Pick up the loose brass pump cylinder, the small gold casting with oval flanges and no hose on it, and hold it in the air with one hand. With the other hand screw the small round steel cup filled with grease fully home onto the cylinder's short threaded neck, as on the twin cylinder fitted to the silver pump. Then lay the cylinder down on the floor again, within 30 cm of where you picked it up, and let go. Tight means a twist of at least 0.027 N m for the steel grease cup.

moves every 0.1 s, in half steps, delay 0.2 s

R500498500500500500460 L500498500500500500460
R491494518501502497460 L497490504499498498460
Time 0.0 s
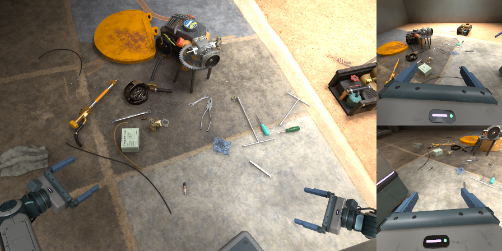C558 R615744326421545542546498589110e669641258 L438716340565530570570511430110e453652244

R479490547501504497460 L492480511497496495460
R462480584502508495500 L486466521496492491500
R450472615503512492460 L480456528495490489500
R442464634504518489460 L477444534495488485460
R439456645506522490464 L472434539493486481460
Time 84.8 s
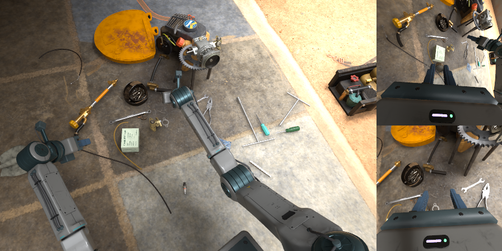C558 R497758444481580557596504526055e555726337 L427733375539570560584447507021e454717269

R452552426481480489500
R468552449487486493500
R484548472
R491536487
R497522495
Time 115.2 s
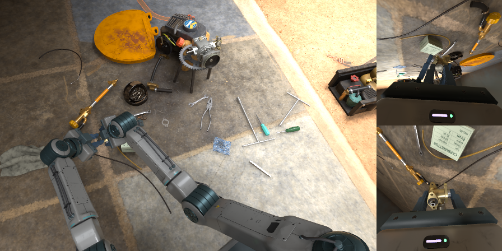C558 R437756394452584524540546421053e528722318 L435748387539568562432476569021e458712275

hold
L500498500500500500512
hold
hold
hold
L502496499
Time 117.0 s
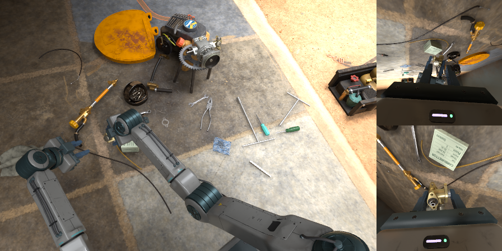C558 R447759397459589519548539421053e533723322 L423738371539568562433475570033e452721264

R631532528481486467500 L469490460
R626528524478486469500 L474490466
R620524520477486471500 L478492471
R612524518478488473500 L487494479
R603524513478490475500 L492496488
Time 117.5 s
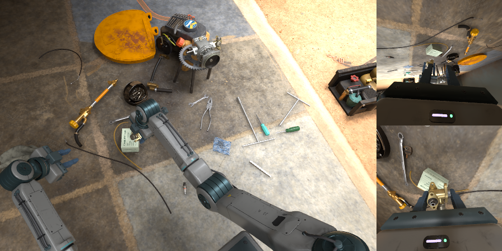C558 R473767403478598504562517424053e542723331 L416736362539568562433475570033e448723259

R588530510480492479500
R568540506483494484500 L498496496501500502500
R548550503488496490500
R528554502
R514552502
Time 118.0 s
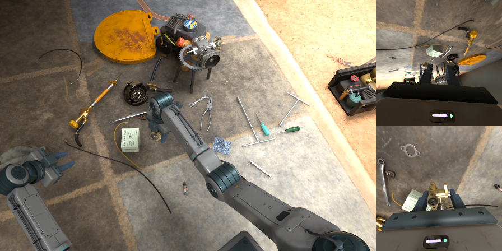C558 R491774405493599489568497427053e547720337 L415736360539568562433475570033e447724258

R504546500
R502540499500498500500
R500532500
R500522500
hold
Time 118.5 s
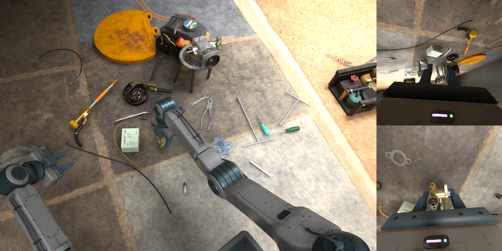C558 R493785405495599487569494428053e547719338 L415736360539568562433474570033e447724258

hold
hold
hold
R502498499500502500521
L500498500
hold
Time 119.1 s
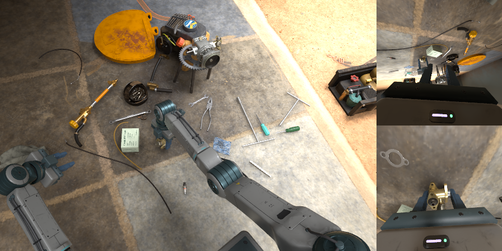C558 R493787405495599487569494428053e547719339 L415736360539568562433474570033e447724258

hold
hold
R499496498
R500492500
R501470502
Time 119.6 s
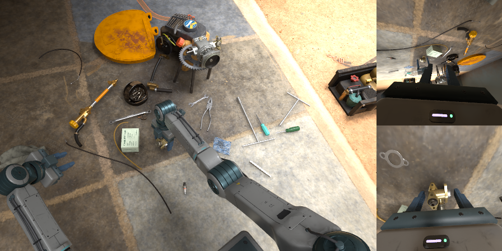C558 R493787405495599487568494427074e547719339 L415736360539568562433474570033e447724258

R503444505
R504422509
R503412510
R503416510
R504424507
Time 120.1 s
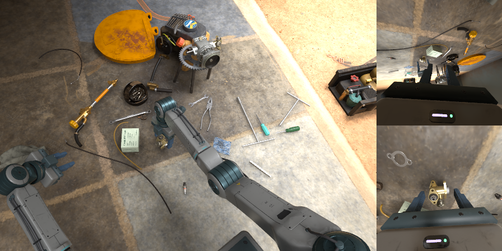C558 R494779406495599488568494427074e548720339 L415736360539568562433474570033e447724258

R503438505
R504452504
R502468504
hold
hold
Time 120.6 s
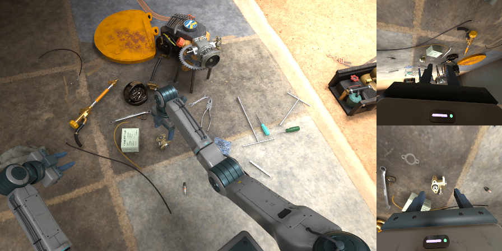C558 R494766408495599488568494427074e548718340 L415736360539568562433474570033e447724258

hold
hold
hold
hold
hold
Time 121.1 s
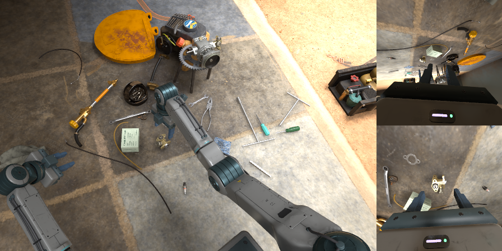C558 R494765408495599487568494427074e548718340 L415736360539568562433474570033e447724258

hold
hold
hold
hold
hold
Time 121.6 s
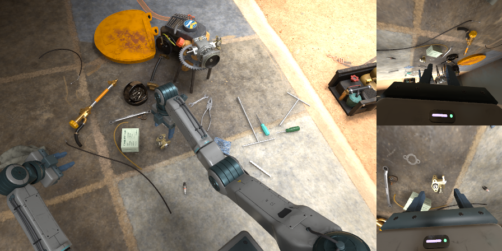C558 R494765408495599487568494427074e548718340 L415736360539568562433474570033e447724258

done
